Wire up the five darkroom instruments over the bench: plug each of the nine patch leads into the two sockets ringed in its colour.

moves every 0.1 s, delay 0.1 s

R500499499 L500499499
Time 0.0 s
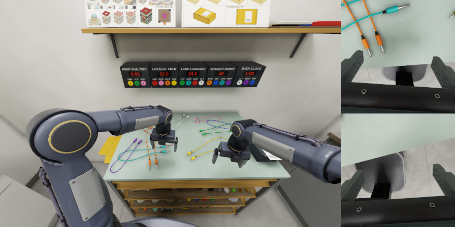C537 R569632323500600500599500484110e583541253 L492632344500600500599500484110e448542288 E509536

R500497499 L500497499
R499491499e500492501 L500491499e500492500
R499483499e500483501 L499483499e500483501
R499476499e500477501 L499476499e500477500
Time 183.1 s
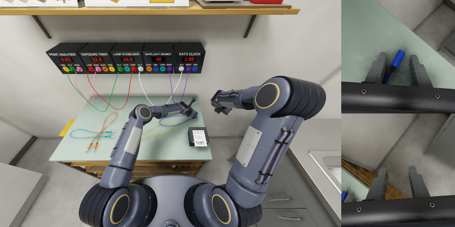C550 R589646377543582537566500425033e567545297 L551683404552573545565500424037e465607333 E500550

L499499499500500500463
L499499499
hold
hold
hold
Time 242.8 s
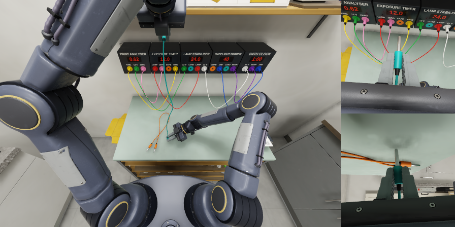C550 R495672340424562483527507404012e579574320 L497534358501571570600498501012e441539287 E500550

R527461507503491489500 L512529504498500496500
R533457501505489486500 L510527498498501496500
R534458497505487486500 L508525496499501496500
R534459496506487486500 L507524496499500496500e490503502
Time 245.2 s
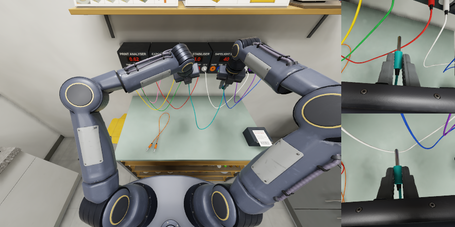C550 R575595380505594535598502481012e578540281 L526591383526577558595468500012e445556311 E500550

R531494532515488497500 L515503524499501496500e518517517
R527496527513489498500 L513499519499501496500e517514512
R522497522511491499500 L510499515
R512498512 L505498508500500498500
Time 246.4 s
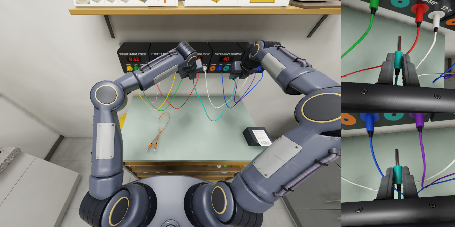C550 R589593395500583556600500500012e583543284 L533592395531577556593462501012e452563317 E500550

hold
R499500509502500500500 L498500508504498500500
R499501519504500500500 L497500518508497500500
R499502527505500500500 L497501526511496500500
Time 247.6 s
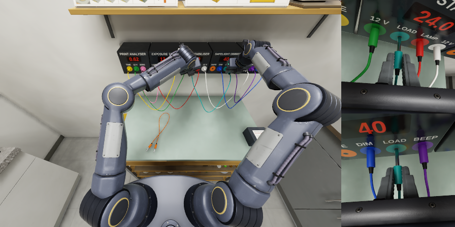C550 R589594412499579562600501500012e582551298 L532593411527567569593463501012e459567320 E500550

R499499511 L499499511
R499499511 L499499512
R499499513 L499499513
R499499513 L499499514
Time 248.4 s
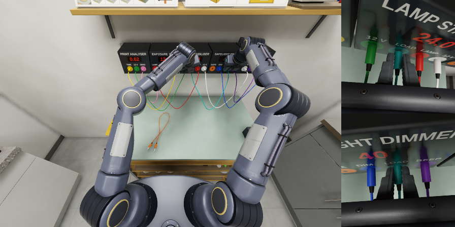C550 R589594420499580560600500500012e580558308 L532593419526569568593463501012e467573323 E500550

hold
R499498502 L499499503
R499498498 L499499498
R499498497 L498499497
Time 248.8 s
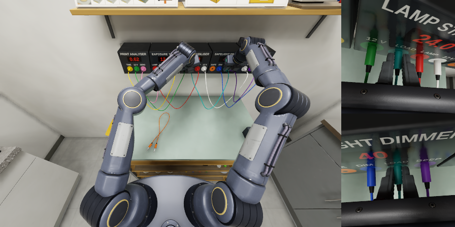C550 R589594419499579561600500501012e580557306 L532593418526568568593463501012e464571322 E500550

Le495501502
hold
hold
hold
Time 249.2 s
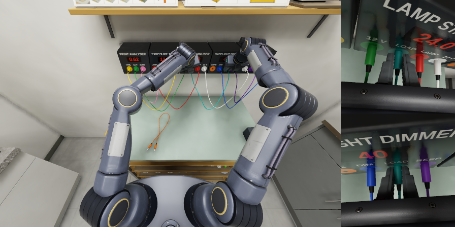C550 R589594418499579561600500500012e581556304 L532593417527567569593462501012e463571322 E500550

hold
R499498497 L498498497
hold
hold
L498499498
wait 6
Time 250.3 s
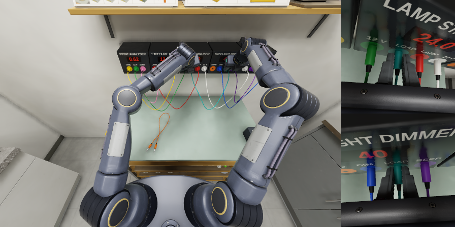C550 R589594418499578562600501501012e581556303 L532593417527567569593462501012e462571321 E500550

hold
R499498497500500499518 L499499498500500500518
hold
hold
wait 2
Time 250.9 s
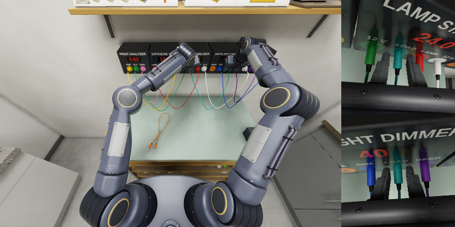C550 R589594418500578562600500500030e581555304 L532593417527567569593462501030e463571322 E500550

hold
R498499496 L498498496
R498495482 L498494482
R498491467500499500500 L498490467
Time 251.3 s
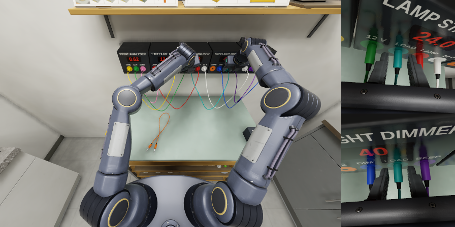C550 R589594415500579562600500501030e581553300 L532593415527567569593462501030e461570320 E500550

R497489453500498500500 L495488454500499500500
R493493447500495500500 L491489450500497501500
R485503447500490500500 L483494455499493502500e478476480
R478512449500485501500 L477499461499490502500
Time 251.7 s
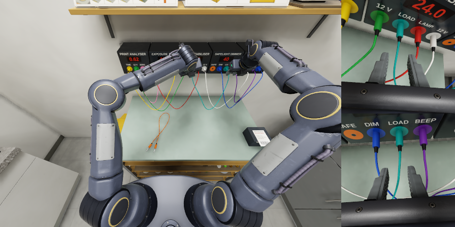C550 R586592396495578562600500508030e584543281 L529589397522567571593464505030e450558313 E500550

R475519453500482500500 L473503468498489502500
R474521456500480500500 L471504471498488503500
R474521458500480500500 L470505474498488503500
R474522460500480501500 L471505476498488503500
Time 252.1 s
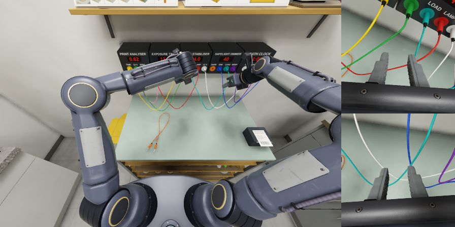C550 R576600378479578559594500534030e585539266 L518591384508569572592467521030e444550305 E500550

R474522462500480501500 L471506478498487502500
R473523463500480500500 L471506479497487502500e492493490
R474523464500480500500 L471506480497487502500
R474523465500480500503 L470507481498488503500
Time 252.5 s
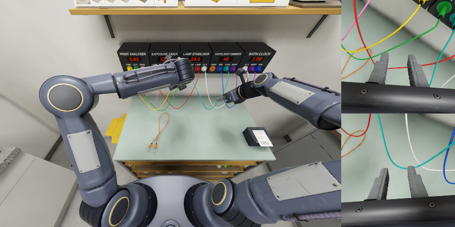C550 R566610363463577551581500559030e584537259 L506593376493572569587471539030e441546299 E500550

R474524465500480500500 L471507480498488503500
R474523466501480500500 L471506481497488502500
R474523468501480501500 L472507482497488502500
R472523468500480501500 L471507482497487502500
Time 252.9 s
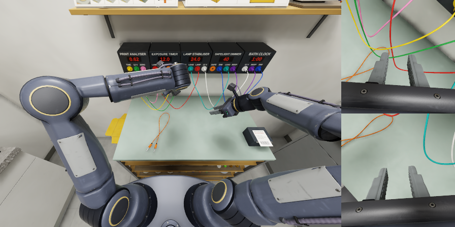C550 R555620349449577539561500579033e584537257 L494596369479573565580475554030e438544294 E500550

R472523468500480500500 L472507482497487502500
R472523469500480500500 L472507483497488501500
R471523470500481500500 L472508483497488501500
R470523471500480501500 L472507483498488501500e492499495
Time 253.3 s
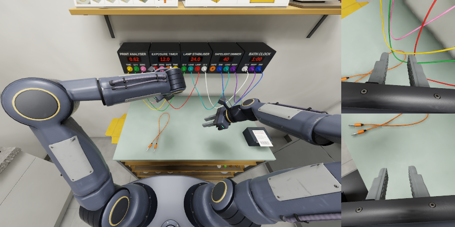C550 R544630337440576524536500593033e586538260 L483600362467575557570479568030e435542290 E500550

R469522472500480501500 L472508483497488502500
R470522474500481500500 L473508485497488501500
R468522474500481500500 L474508485497488501500
R467522475500481501500 L474508484497488501500
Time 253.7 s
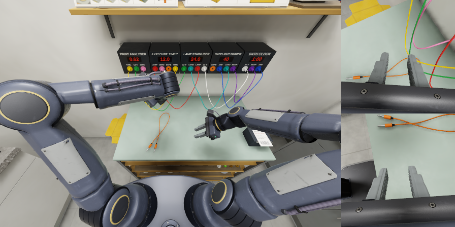C550 R531640325435576506508500600033e589541269 L472604355456577547557483580030e432541288 E500550

R467521477500481501500 L474508485497489501500
R466521478500480500500 L474509486497489500500
R464521479500480500500 L474509487498489500500
R462521481500480501500 L475509486497489500500
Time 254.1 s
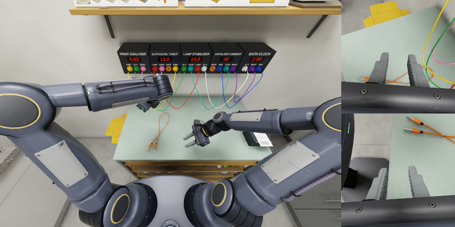C550 R517649316436575487480500598033e590547285 L462607350449578537544486589030e430540284 E500550

R462521484500481501500 L475509487497489500500
R461521485500481500500 L475510488497489500500
R461520487500481500500 L476510489498489500500
R462519489500480501500 L476510488497489500500
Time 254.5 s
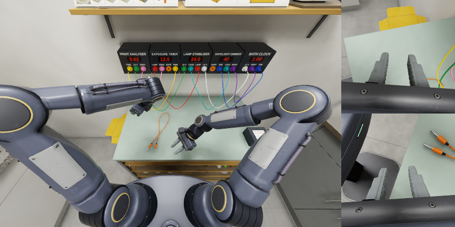C550 R501658310441575469454500589033e583556304 L452612345445579525529490595030e428540282 E500550

R464519492500480501500 L477510488497490500500
R467518494500481500500 L478510489498490500500
R468517497500481500500 L479510489498490500500
R471515502500481501500 L479510490498490499500
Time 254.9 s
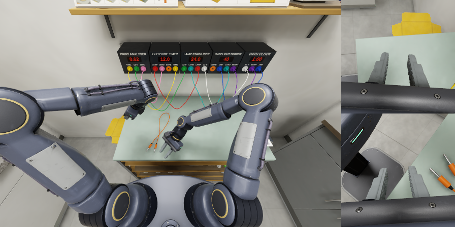C550 R487666308452574453431500572033e568567319 L442616341442580514515493599030e426540280 E500550

R474514507500481501500 L479510490497490499500
R478512513500481500500 L480510491498491499500
R484510521500481500500 L482510491498491500500e493503502
R490507529500481501500 L483510492498491500500
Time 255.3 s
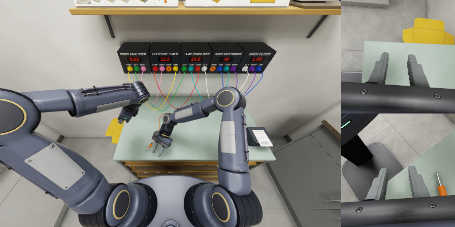C550 R478671313466574441413500550033e554577327 L434621337442581503501497600030e424540280 E500550

R496505537500481501500 L485510493498491499500
R500503540500482500500 L486510493498492499500
R502502537500484500500 L488508494498493499500
R501501530500487500500 L491507495499495500500
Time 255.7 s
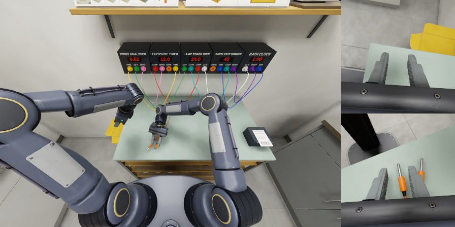C550 R477673329482573434403500525033e543589331 L428625335443582494489500599030e422541280 E500550

R501500516500493500500 L496503497500497500500
hold
hold
hold
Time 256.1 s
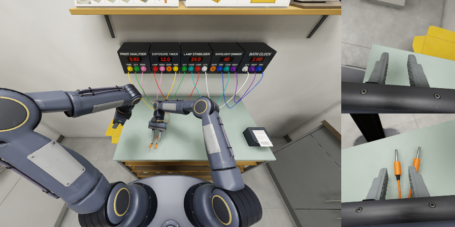C550 R477673333487573433402500519033e540592332 L427626334443582492486500599030e421542281 E500550

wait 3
L502499500
hold
L501499499
hold
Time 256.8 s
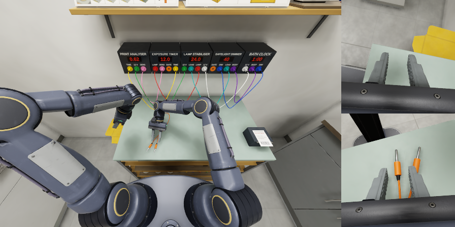C550 R477673333487573433402500519033e540592332 L427626334443582492487500599030e422542281 E500550

hold
R501504497
R501512492500499500497
R501518489
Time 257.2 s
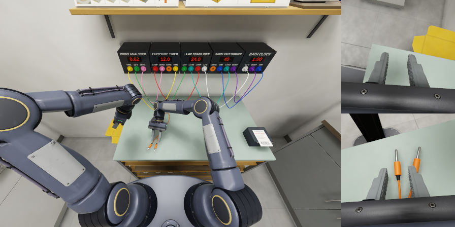C550 R477674333487573433402500519033e540593332 L427626334443582492487500599030e422542281 E500550

R500518490
R500515492
R500511494
R500507496
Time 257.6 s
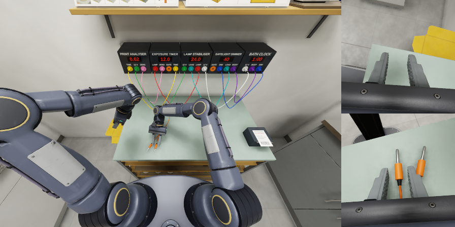C550 R477681329487573433402500519030e539596332 L427626334443582492487500599030e422542281 E500550

hold
R501500499
R501499499500499500470
hold
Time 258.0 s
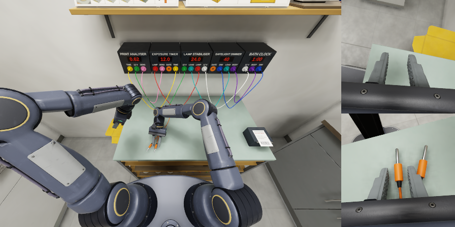C550 R476683329487573433402500519030e539597333 L427626334443582492487500599030e422542281 E500550

hold
hold
hold
hold
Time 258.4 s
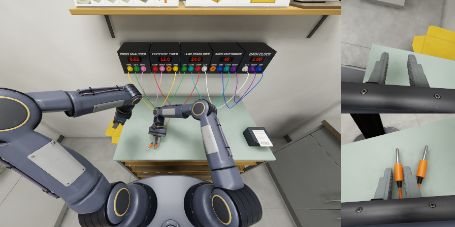C550 R476683329488573433402500518012e539597333 L427626334443582492487500599030e422542281 E500550

hold
hold
R502489498501503500500 L500497499500501500500
R504480497501507500500 L498494500500502500500
R507479494500512500500 L495488500500503500500
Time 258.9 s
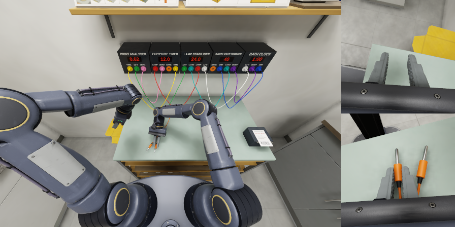C550 R477680328486573433402500521012e542593332 L427625334443582493487500599030e422541280 E500550

R508486492499516500500e525478495 L493485501500504500500
R510490491500519500500 L491483502500505500500
R510492491500519500500 L492484502500504500500
R511490492500519500500 L495488501500503500500
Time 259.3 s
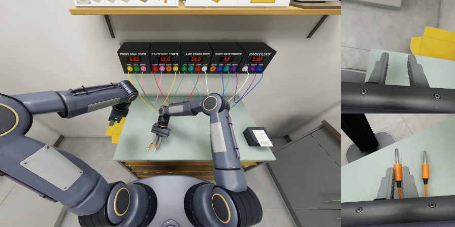C550 R480675325471573439410500543012e553584330 L423619335443582496493500600030e421540275 E500550

R513485495500520500500 L499496500500501501500
R516477498500519500500 L507510497500497501500
R518470501500518500500 L515524494500493500500
R519464504500515500500 L522537492500489500500
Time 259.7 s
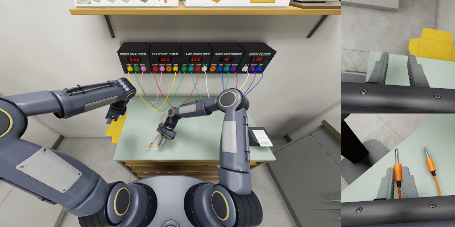C550 R485668324455573449425500566012e566573323 L424620335443582495492500600030e421541278 E500550

R518462506500512500500 L526544491500487500500
R517463508500508500500 L529548491500486500500e508520544
R515466508500506500500 L529547491501487500500e509522543
R514466508500505500500 L528547491501486500500
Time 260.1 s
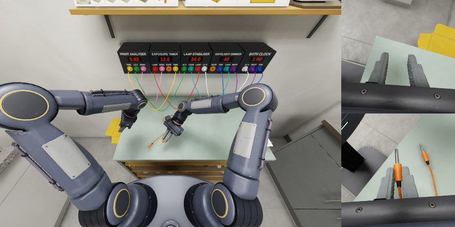C550 R493653327448574457436500577012e574562313 L434639332444582484474500597030e424548295 E500550

R515465509500505500500 L529546491500486499500
R516466510500505500500 L529542493500486499500
R517468511500505500500 L528539494500486499500e536515527
R519465512500506501500 L530537497500485500500e558506519
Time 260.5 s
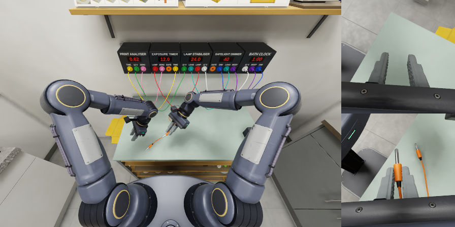C550 R499639332445574461443500582012e579555304 L446658329449582474455501589030e434557310 E500550

R524460515500508501500 L535536500501483500500e571507516
R529459518499509500500 L537527504501483500500e563512512
R531461521500510500500 L536517509501483499500e549514509
R530465521500510500500 L532510511501484499500e538514506
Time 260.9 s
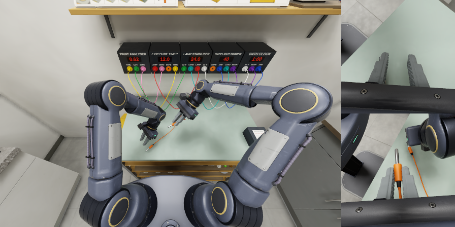C550 R509622339440573468453500588012e583549295 L460671330456581462435500576030e460561315 E500550

R525471517500509500500 L526505510501487499500e528512504
R517480511500506499500 L518503507500491500500e519509503
Le508504502
R500498500500501500500
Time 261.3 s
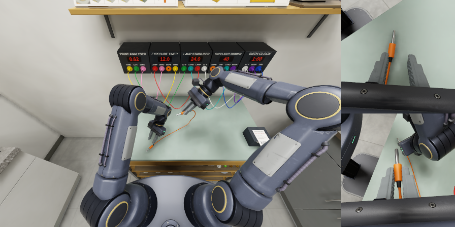C550 R519612345437574475463500593012e585547290 L470673334463582456423500564030e468565316 E500550

hold
hold
hold
hold
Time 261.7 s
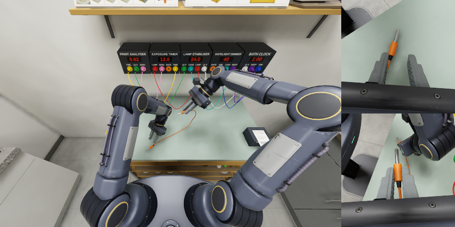C550 R519613345437573475463500593012e585548290 L470674334463582456423500564030e468565316 E500550

R498499498 L498500498
hold
hold
R499500499 L499499499
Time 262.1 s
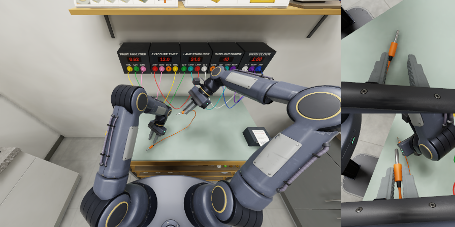C550 R518612345437573475463500593012e585548290 L470674334463582456423500564030e468565316 E500550

hold
L499500498500501500497
L499503496500503500500
L499507492500507499500e511500497
L498511489500510499500e518500494
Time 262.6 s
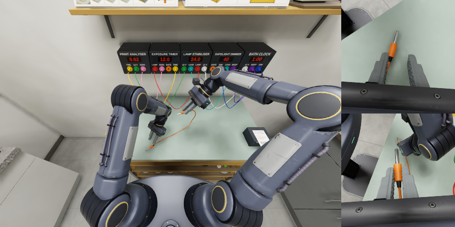C550 R518613345437573475463500593012e585548290 L469675333462582457425500567030e470564316 E500550

L498512489501511500492e522501492
L497513490501509500500e522503494
L497513491500506500500e520504496
L497511494500503500500e515506498
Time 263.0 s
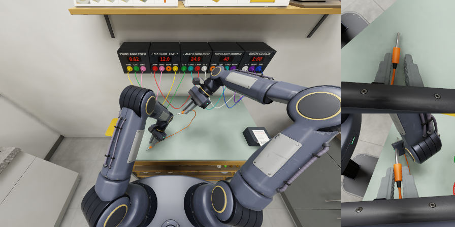C550 R518612345437573475463500593012e585547290 L468680329456582463435500576019e478565313 E500550

L497509497e510506500
hold
hold
L500500499500500500481
